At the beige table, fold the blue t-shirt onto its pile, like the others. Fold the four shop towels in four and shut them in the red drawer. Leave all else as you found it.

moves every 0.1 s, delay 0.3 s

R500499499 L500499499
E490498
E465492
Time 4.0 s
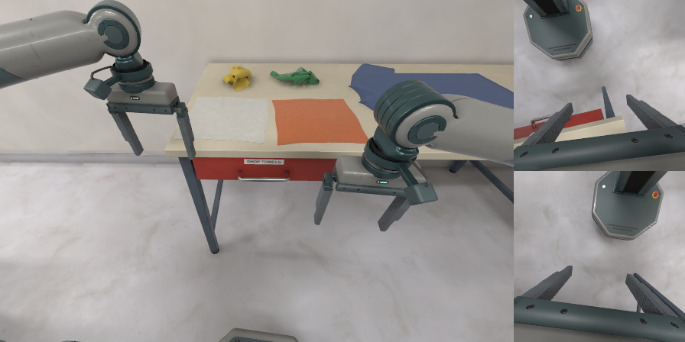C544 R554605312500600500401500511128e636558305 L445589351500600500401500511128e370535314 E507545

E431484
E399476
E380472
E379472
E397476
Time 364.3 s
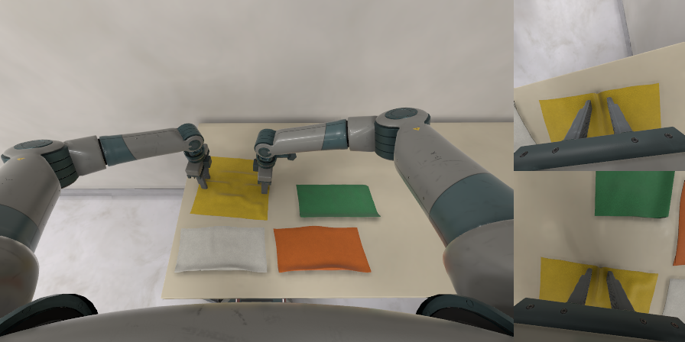C554 R511691359500600500490500401036e584587334 L450691365500600500510500599037e388594315 E500555

R501502498500500500490
R501502499500500500503
R501502499500500500496 L500503499500500500493
hold
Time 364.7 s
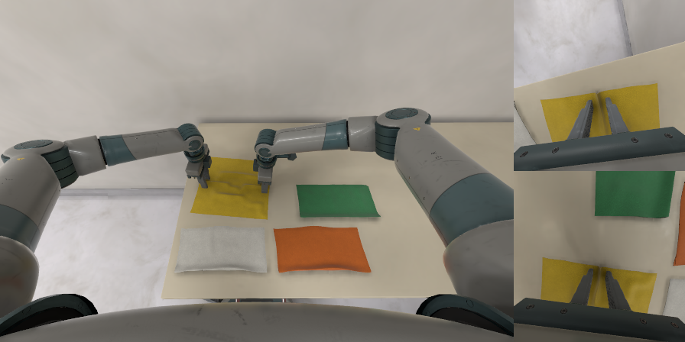C554 R511691359500600500490500401029e584587334 L450691365499600500510500599030e388594315 E500555

R501503499 L500502499
hold
R501502499500500500491 L499502499500500500494
hold
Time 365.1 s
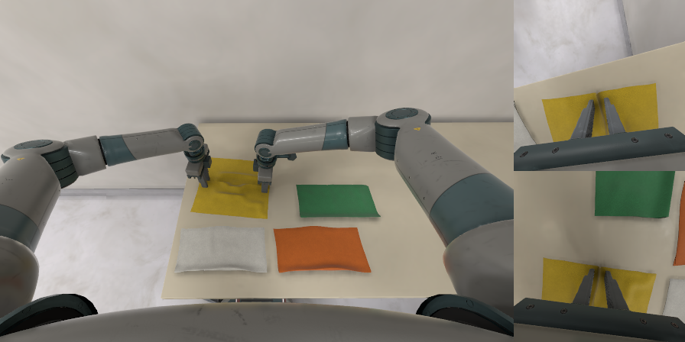C554 R511691359500600500490500401025e584587334 L450691365499600500510500599024e388594315 E500555

hold
R501503499 L499503498
R501503499500500500494 L499503498500500500493
hold
R501502498 L500502499
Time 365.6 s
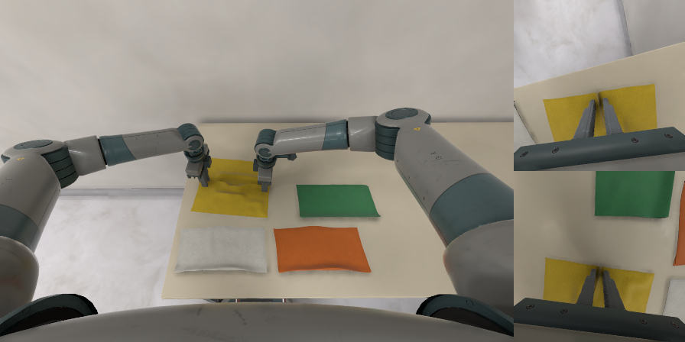C554 R511691359500600500489500401017e584587334 L450691365500600500510500599018e388594315 E500555

hold
R501503498500500500494 L499503499500500500495
hold
R502502499500500500504 L499502498500500500503
hold
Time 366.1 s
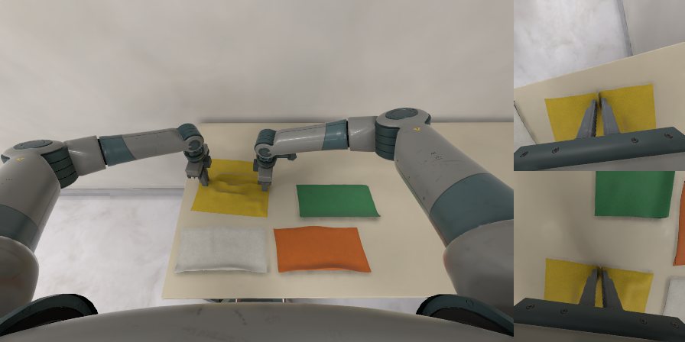C554 R511691359500600500489500401004e584587334 L450691365500600500510500599005e388594315 E500555

R502503499500500500495 L499503499500500500495
hold
hold
hold
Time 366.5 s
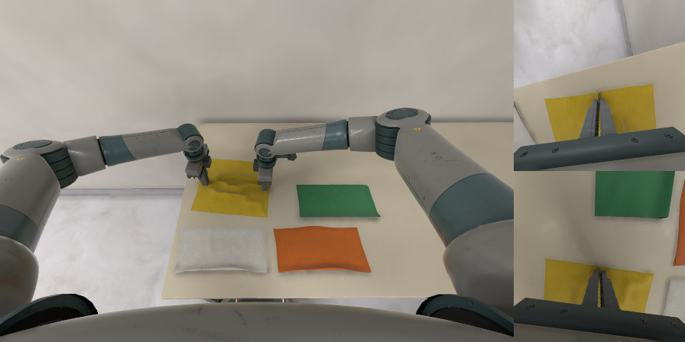C554 R511691359500600500489500401003e584587334 L450691365500600500510500599005e388594315 E500555

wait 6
R501496499500499500500 L499496498
R501489499 L499489498
R501476500 L500476499500499500500
R501464502500498500500 L501464499
R501457503 L501457499500498500500
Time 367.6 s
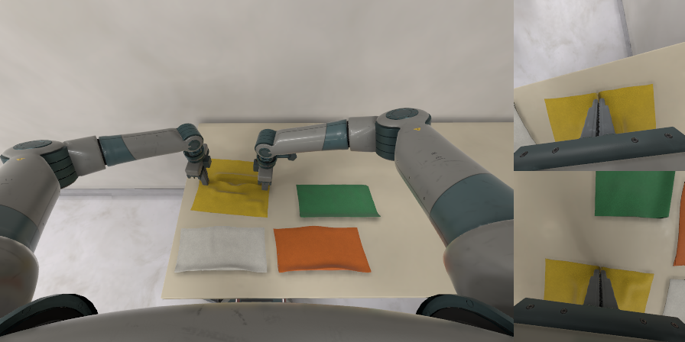C554 R511690359500600500490500401002e584587334 L450690365500600500510500599002e388594315 E500555

R501456505500497499500 L500456500500498500500
R501457509501497499500 L500456503501497500500
R501458512502497499500e501472507 L501458506501497500500
R501458516503497500500 L501458510503496500500
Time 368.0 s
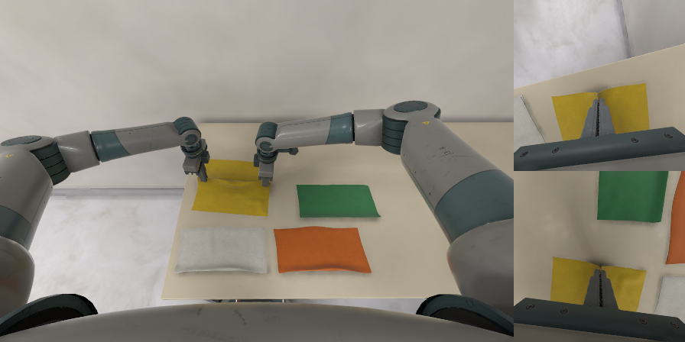C555 R512682359500600500491500400002e587582334 L450682364500600500509500600002e385590314 E500555

R502459519504496500500 L501458513504496500500
R501459522505496500500 L500459515505496500500
R501461525506495500500 L501461516506496500500e499480506
R501467523506496500500 L501467515506496500500
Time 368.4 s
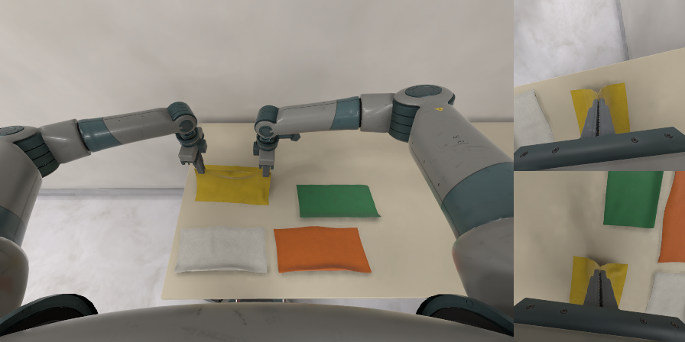C555 R512669363501600502494502400002e588574336 L450669366500600502506498600002e383584315 E500555

R501474519505497500500 L501474513
R501484512 L501484508503498500500
R500491506502499500500
hold
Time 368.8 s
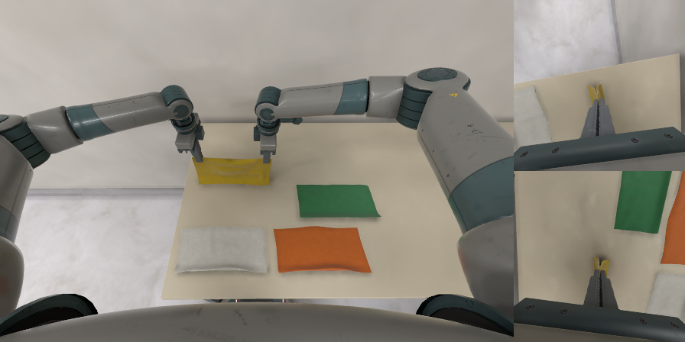C555 R512658370500600507499507400002e589566337 L450658371500600508502492600002e382578317 E500555

R500498500
hold
hold
hold
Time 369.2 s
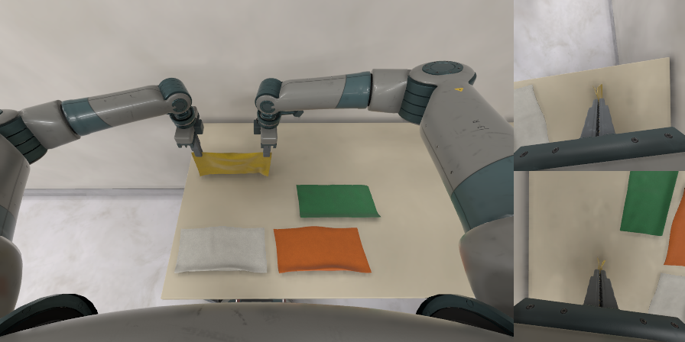C555 R512654374500599510500510401002e589564338 L450654374500600510500490600002e381576317 E500555

hold
hold
hold
hold
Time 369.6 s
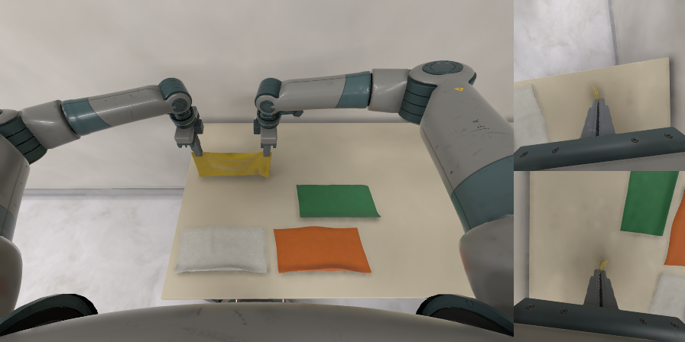C555 R512654374500599510500510401002e589564338 L450654374500599510500490599002e381576317 E500555

hold
hold
hold
hold
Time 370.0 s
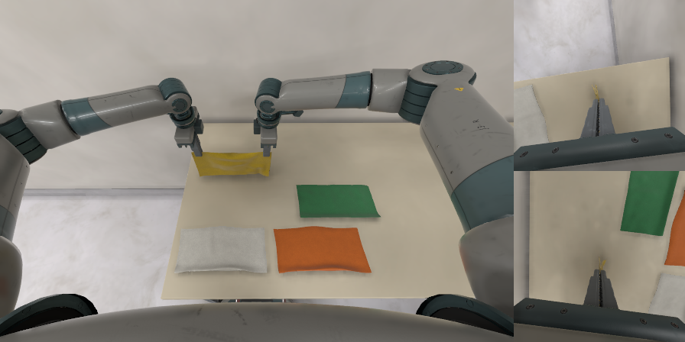C555 R512654374500599510500510401002e589564338 L450654374500599510500490599002e381576317 E500555

hold
hold
hold
hold
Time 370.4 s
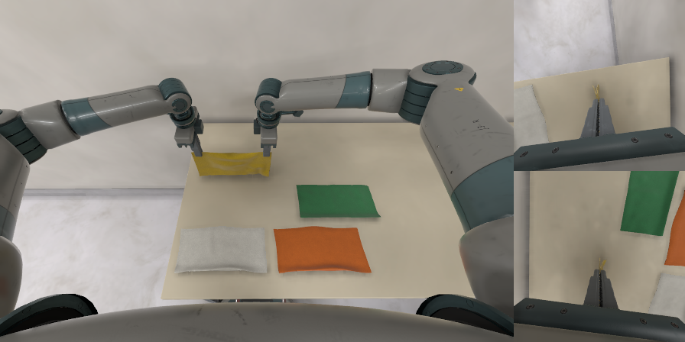C555 R512654374500599510500510401002e589564338 L450654374500599510500490599002e381576317 E500555

hold
hold
hold
hold
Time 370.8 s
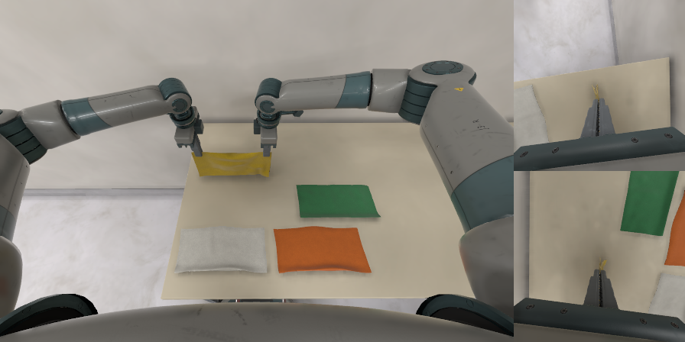C555 R512654374500599510500510401002e589564338 L450654374500600510500490600002e381576317 E500555

hold
R501502498502500500500 L500502498503500500500
R501506497505500500500 L500506497505500500500
R501513494509500500500 L500512494509499500500
R501518491512500500500 L501517491513499500500
R501521484515500500500 L501520484515499500500
